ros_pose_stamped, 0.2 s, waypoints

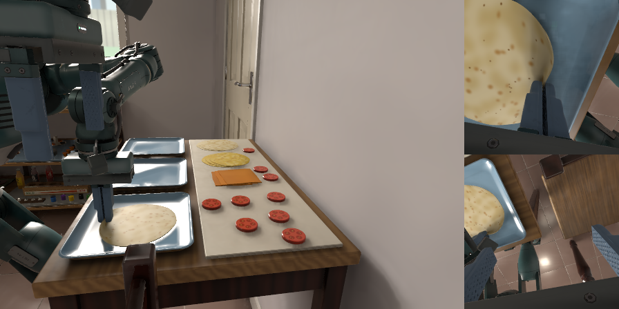R 384 -290 232, -1 0 -100, 0 -100 0, 110. L 333 -117 26, -1 0 -100, -99 -15 1, 2. Base. Camera 546 -599 310, 5 95 -31, 100 -4 3
right_pose: {position: {x: 0.3836, y: -0.2900, z: 0.2323}, orientation: {x: -1.000, y: 0.000, z: 0.004, w: 0.002}}
right_gripper: {position: 0.1100}
left_pose: {position: {x: 0.3330, y: -0.1170, z: 0.0257}, orientation: {x: 0.757, y: -0.653, z: -0.003, w: 0.004}}
left_gripper: {position: 0.0018}
base: {forward: 0.0000, left: 0.0000, turn_left: 0.000}

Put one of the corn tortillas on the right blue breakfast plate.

left_pose: {position: {x: 0.3314, y: -0.1174, z: 0.0230}, orientation: {x: 0.757, y: -0.653, z: -0.004, w: 0.005}}
left_gripper: {position: 0.0155}
base: {forward: -0.0001, left: 0.0000, turn_left: 0.000}
